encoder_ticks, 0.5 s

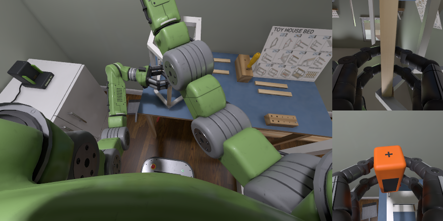R joints -36 67 33 30 -8 -89 144, 763 141 548, 90 0 -44, 0 -100 0, 35, tips 19 -24 144, 18 27 146, -18 28 146, -18 -22 144. L joints 13 2 28 78 142 -130 -115, 484 45 255, -2 -100 0, 100 -2 0, 15, tips 19 15 144, 18 -16 145, -18 -15 145, -18 15 145. Torso joints 667. Base. Camera 90 8 732, 44 6 -90, 13 -99 0
1634,2811,2424,2386,1961,1039,3691,35,19,-24,144,18,27,146,-18,28,146,-18,-22,144,2201,2068,2364,2939,3660,564,745,15,19,15,144,18,-16,145,-18,-15,145,-18,15,145,667,0,0,2048

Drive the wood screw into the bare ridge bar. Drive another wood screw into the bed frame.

1632,2821,2416,2373,1965,1029,3703,20,19,13,124,18,-27,111,-18,-27,110,-18,26,113,2202,2062,2366,2945,3660,565,748,0,19,-19,122,17,34,102,-18,34,103,-19,-32,109,666,0,0,2048
